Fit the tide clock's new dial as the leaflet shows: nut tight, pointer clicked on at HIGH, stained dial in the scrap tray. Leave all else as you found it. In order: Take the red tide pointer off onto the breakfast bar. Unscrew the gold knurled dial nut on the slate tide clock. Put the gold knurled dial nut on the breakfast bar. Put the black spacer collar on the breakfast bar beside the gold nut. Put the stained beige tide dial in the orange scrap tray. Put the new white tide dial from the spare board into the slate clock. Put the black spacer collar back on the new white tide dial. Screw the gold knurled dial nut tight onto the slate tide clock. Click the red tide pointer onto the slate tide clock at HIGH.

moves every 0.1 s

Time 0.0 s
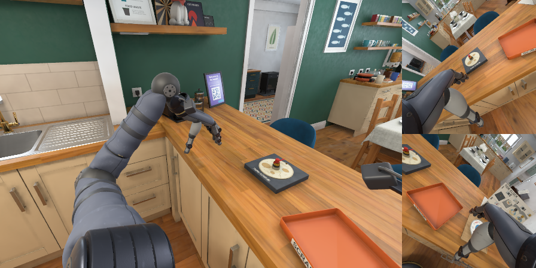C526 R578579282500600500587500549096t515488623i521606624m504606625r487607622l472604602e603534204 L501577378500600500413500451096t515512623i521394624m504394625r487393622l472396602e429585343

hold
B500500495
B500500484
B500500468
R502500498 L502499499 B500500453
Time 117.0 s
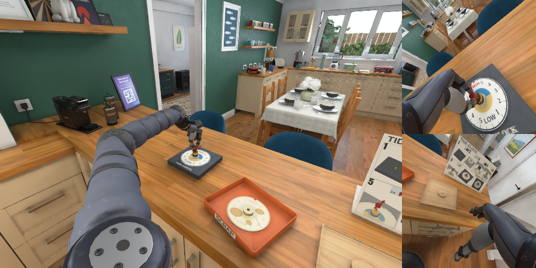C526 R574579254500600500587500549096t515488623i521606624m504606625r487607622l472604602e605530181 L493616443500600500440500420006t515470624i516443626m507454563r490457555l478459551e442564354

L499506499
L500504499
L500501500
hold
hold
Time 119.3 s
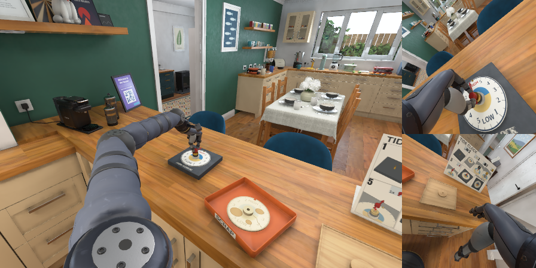C526 R574579254500600500587500549096t515488623i521606624m504606625r487607622l472604602e606530182 L493619444501600501440501420006t515470624i516443625m507454563r490457555l478459551e443564355

L501507500
L501503500
L501499500
L501496500500500501500
L501496499
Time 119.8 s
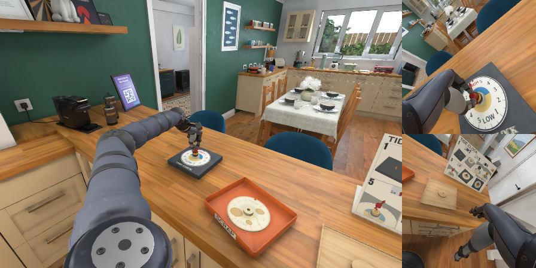C526 R574578254500600500587500549096t515488623i521606624m504606625r487607622l472604602e605530181 L493618443499600500440500420006t515470624i516443625m507455563r490457555l478459551e443564354

L501496499
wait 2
Lt500493499i501506498
L501496499t500499500i500499500
Lt500501500i500498500
L500497499t501502499i500497500
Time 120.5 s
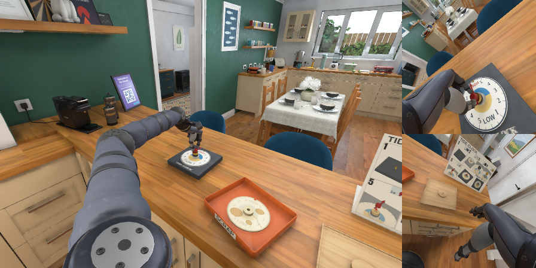C526 R574579254500600500587500549096t515488623i521606624m504606625r487607622l472604602e605530181 L493617443500600500440500420009t514472624i516442625m507455563r490457555l478459551e442564354

Lt500503500i499496500
Lt500507500i499489500m500500502r500501502l500501501
Lt500515500i499482500m500502507r500504504l501502505
Lt501515500i500481500m500501504r500501505
Lt500509500m499501507r500501503
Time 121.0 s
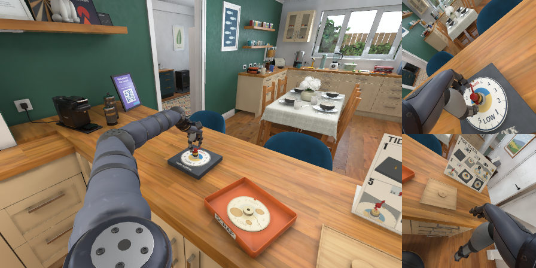C526 R574579254500600500587500549096t515488623i521606624m504606625r487607622l472604602e605530181 L493617443500600500440500420034t515487624i515421625m507456568r490459560l479461555e442564354

L499501499t500503500m499500505r500499504l500500502
Lm500500505l500500502
Lm500500502r500499503
Lm500500501r500500502l500500502
hold
L500494500r500501501l501500502
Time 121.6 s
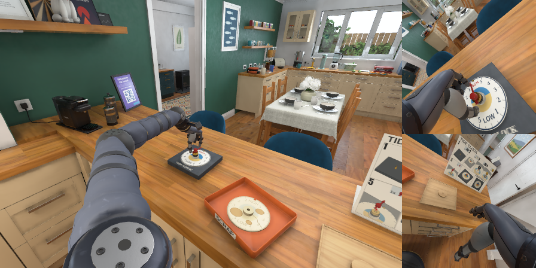C526 R574579254500600500587500549096t515488623i521606624m504606625r487607622l472604602e605530181 L492617443499600500440500420037t515489624i515418625m506456574r490459564l478461558e442564354

L499484499r500501501
L490477495
L476476489r500501501
L465478484
L459482481e466495481
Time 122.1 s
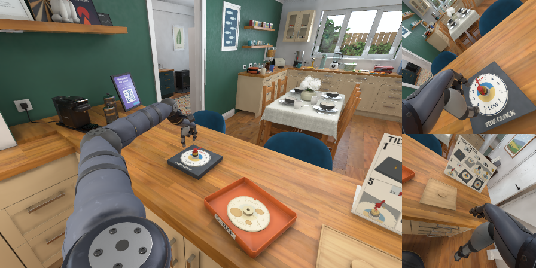C526 R574579254500600500587500549096t515488623i521606624m504606625r487607622l472604602e605530181 L483607439499600501440500420037t515489624i515418625m506456574r490460566l479461560e433561349

L459486481
L461488482
L468490485
L477492489
L487495494
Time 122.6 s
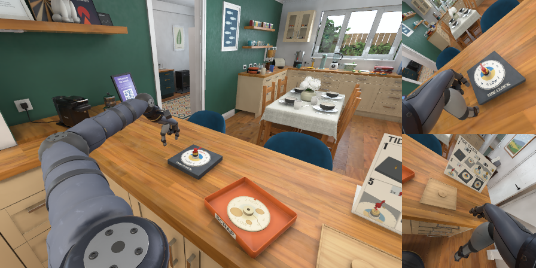C526 R574578254500600500587500549096t515488623i521606624m504606625r487607622l472604602e605530181 L464600431499600501440500420037t515489624i515418625m506456574r490460566l479461560e419559339

L495498498
hold
hold
hold
hold
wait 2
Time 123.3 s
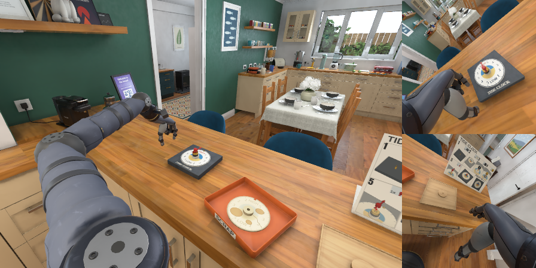C526 R574578254500600500587500549096t515488623i521606624m504606625r487607622l472604602e605530181 L463600430499600500440500420037t515489624i515418625m506456574r490460566l479461560e419559338

L501499500
hold
hold
L500500499
hold
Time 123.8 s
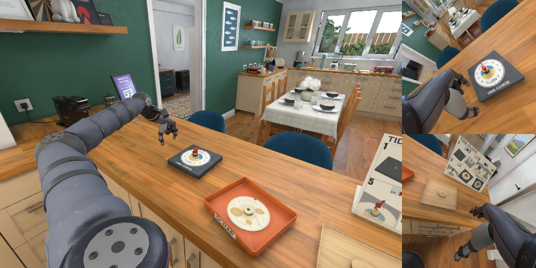C526 R574578254500600500587500549096t515488623i521606624m504606625r487607622l472604602e605530181 L463599430499600500440500420037t515489624i515418625m506456574r490460566l479461560e419559338

hold
hold
hold
hold
hold
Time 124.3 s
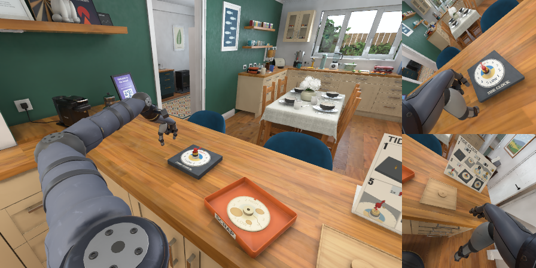C526 R574578254500600500587500549096t515488623i521606624m504606625r487607622l472604602e605530181 L463599430499600500440500420037t515489624i515418625m506456574r490460566l479461560e419559338

done
